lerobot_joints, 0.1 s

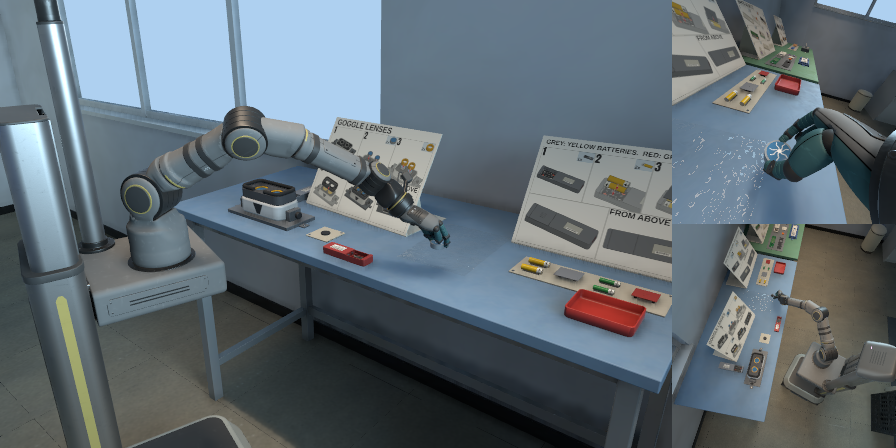R joints 46 53 34 76 92 -34 -53, 630 -296 79, 52 7 -85, 13 -99 0, 19, tips 14 18 104, 13 61 105, 5 38 53. Torso joints 507. Base. Camera -172 -1174 586, 48 80 -37, 85 -52 -2
{"j1.pos": 46.3, "j2.pos": 53.3, "j3.pos": 33.7, "j4.pos": 76.0, "j5.pos": 92.0, "j6.pos": -34.0, "j7.pos": -52.8, "grip.pos": 23, "thumb_x.pos": 13.5, "thumb_y.pos": 17.9, "thumb_z.pos": 104.4, "index_x.pos": 13.4, "index_y.pos": 60.7, "index_z.pos": 105.0, "middle_x.pos": 5.3, "middle_y.pos": 37.6, "middle_z.pos": 53.2, "t1.pos": 506.7, "forward.pos": 0.0, "left.pos": 0.0, "turn_left.pos": 0.0}

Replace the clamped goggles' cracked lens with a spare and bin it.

{"j1.pos": 46.4, "j2.pos": 53.3, "j3.pos": 33.8, "j4.pos": 75.9, "j5.pos": 92.1, "j6.pos": -34.0, "j7.pos": -52.9, "grip.pos": 4, "thumb_x.pos": 15.3, "thumb_y.pos": 34.9, "thumb_z.pos": 100.3, "index_x.pos": 14.8, "index_y.pos": 45.1, "index_z.pos": 101.1, "middle_x.pos": 5.3, "middle_y.pos": 37.6, "middle_z.pos": 53.1, "t1.pos": 506.7, "forward.pos": 19.5, "left.pos": -47.3, "turn_left.pos": 0.0}
